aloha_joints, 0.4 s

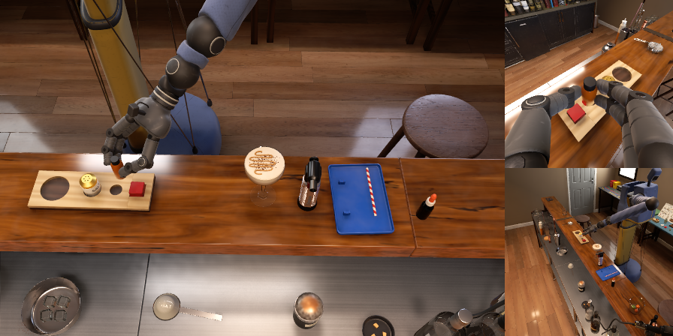R joints 113 30 104 120 5 0 -6, -10 -950 390, -66 -46 -59, -57 82 1, 21, tips 0 -23 177, 15 20 179, -15 21 178. Torso joints 896. Base. Camera 203 -1598 1308, 9 54 -84, 99 -15 0
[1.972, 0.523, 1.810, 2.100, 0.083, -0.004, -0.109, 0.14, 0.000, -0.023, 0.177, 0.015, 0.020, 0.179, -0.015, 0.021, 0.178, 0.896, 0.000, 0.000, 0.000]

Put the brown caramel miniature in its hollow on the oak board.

[1.923, 0.590, 1.874, 2.052, 0.051, 0.023, -0.028, 0.04, 0.000, -0.012, 0.173, 0.015, 0.010, 0.176, -0.015, 0.014, 0.175, 0.896, 0.000, 0.000, 0.000]
